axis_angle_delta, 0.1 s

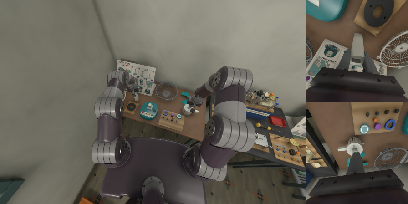R 470 -240 200, 22 -3 -98, 12 99 0, 0. L 608 255 124, 25 3 -97, -12 99 0, 37. Base. Camera 14 9 899, 54 7 -84, 12 -99 0

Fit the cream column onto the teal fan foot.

right position: 0.0 0.0 0.0
left position: -0.1 -0.2 3.2; rotation: 0.01 0.12 0.99 2.0; gripper: 2.7
base: 0.0 0.0 0.0
